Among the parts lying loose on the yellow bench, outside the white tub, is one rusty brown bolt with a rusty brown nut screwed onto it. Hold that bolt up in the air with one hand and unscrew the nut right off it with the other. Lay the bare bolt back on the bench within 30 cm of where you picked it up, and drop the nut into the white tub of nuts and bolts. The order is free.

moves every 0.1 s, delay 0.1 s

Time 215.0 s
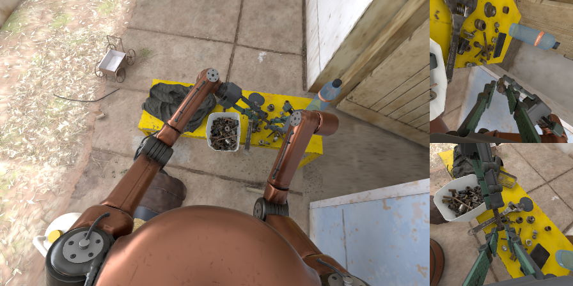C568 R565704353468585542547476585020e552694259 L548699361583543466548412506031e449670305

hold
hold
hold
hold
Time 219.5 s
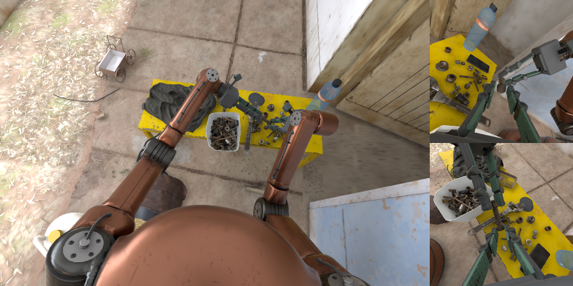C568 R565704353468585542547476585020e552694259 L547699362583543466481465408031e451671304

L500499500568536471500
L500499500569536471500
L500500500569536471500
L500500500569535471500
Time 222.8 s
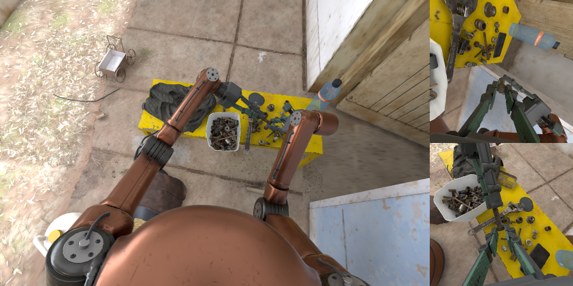C568 R565704353468585542547476585020e552694259 L547699362583543465548412506021e449669306

L500499500489494505500
L500499500470484513500e497499501
L500499500451474521500
L500499500439468526500
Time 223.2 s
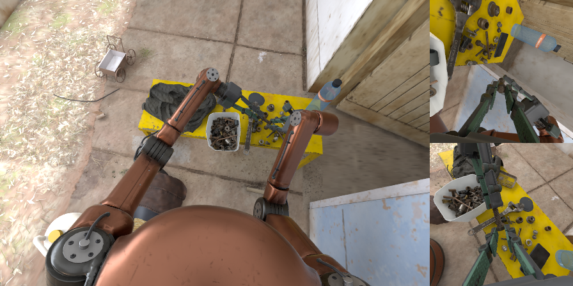C568 R565704353468585542547476585020e552694259 L547699362583543465552418523021e449669306

L500499500434465528500
L500499500432464529500
L500499500432464529500
L500499500431464529500
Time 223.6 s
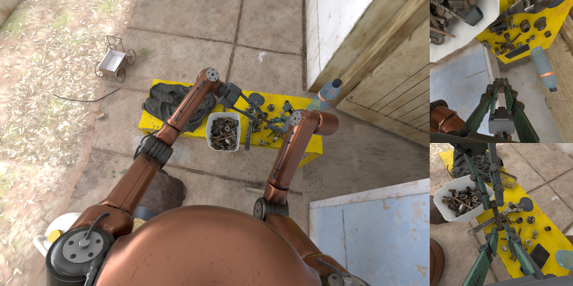C568 R565704353468585542547476585020e552694259 L547699362583543465549472583021e449669306

L500500500431464529500
L500500500431464529500
L500500500432464529500
L500499500432464529500
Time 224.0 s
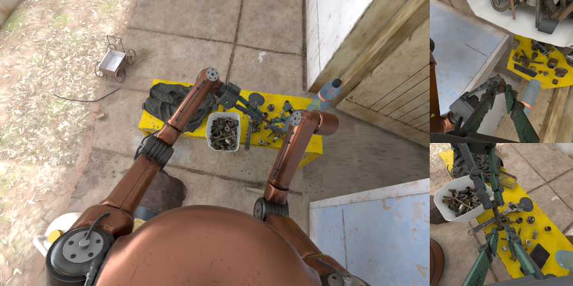C568 R565704353468585542547476585020e552694259 L547699362583543465512548587021e450669306

L500499500432464529500
L500499500431464529500e498502499
L500499500431464529500
L500499500431464529500
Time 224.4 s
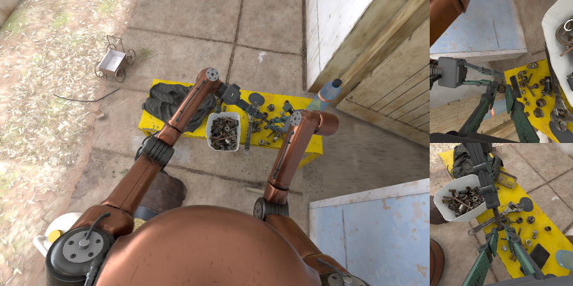C568 R565704353468585542547476585020e552695259 L547699362583543465466589530021e450670305

L499499500432464529500
L500499500432464529500
L500500500432464530500
L500500500431464530500
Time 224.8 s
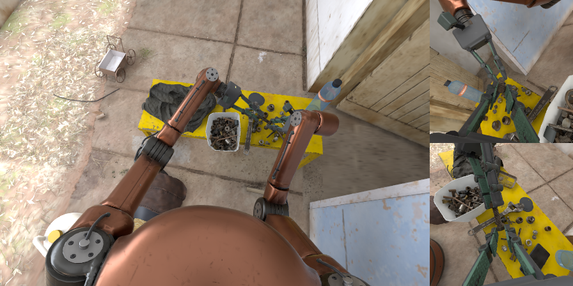C568 R565704353468585542547476585020e552694259 L547698362583543466445568451021e450670305

L500500500431464530500
L500499500431463529500
L500499500432463529500
L500499500432463529500
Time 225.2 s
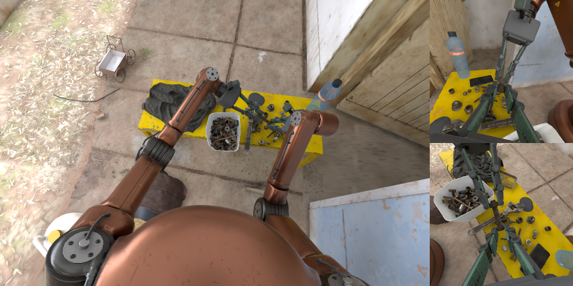C568 R565704353468585542547476585020e552694259 L547698362583543465463497407021e451670305

L500499500442469525500
L500500500461479516500
L500500500
L500500500493496503500
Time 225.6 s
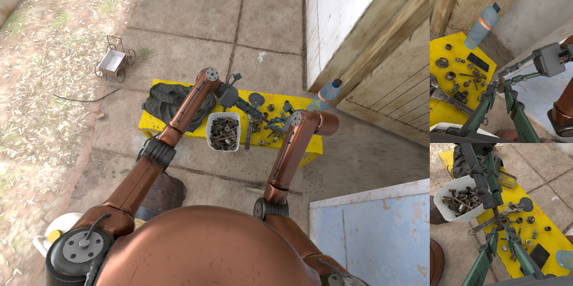C568 R565704353468585542547476585020e552694259 L547698362583543465498440420021e452671304

hold
hold
hold
L500500500501500500510
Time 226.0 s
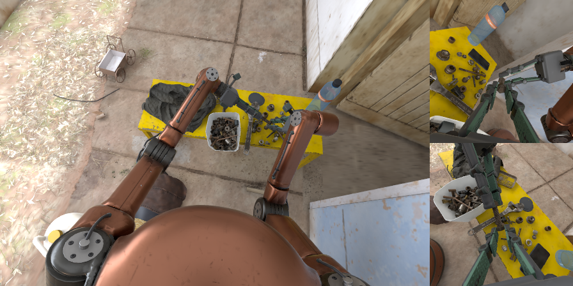C568 R565704353468585542548476585020e552694259 L547698362583543465500437422021e452671304

hold
hold
hold
L499499499511505496500
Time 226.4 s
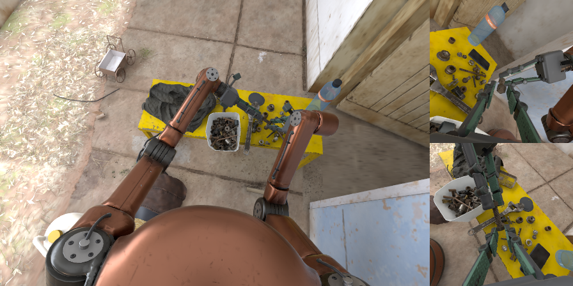C568 R565704353468585542547476585020e552694259 L547698362583543466500438422031e452671304

L500499499530515487500
L500499499549525479500
L500499500561532474500
L500499500566535472500
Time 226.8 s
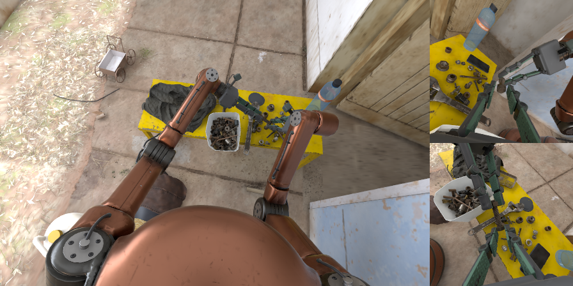C568 R565704353468585542547476585020e552694259 L547698362583543466481465408031e451671304

L500499500568536471500
L500499500569536471500
L500499500569536471500
L500499500569535471500
